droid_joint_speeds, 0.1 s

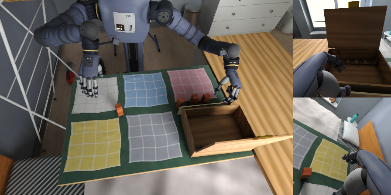R joints 92 22 -70 96 -122 98 -114, 580 -38 230, 0 0 -100, 100 0 0, 96, tips 15 -12 123, 21 106 124, 4 106 125, -13 107 122, -28 104 102. L joints 2 56 30 101 62 -66 37, 531 531 149, 44 -39 -81, -81 -57 -16, 42, tips 15 -19 124, 24 -75 125, 7 -76 126, -10 -40 66, -21 -39 60. Torso joints 579. Base. Camera 1029 219 799, -57 -5 -82, -10 100 0

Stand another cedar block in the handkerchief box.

[0.00, 0.00, 0.00, 0.00, 0.00, 0.00, 0.00, 0.00, 0.000, 0.000, 0.000, 0.000, 0.000, 0.000, 0.000, 0.000, 0.000, 0.000, 0.000, 0.000, 0.000, 0.000, 0.000, -0.23, -0.12, 0.31, -0.01, 0.64, -0.20, -0.75, 0.56, 0.000, 0.000, 0.000, 0.000, 0.000, 0.000, 0.000, 0.000, 0.000, 0.000, 0.000, 0.000, 0.000, 0.000, 0.000, 0.000, 0.000, 0.000, 0.00]
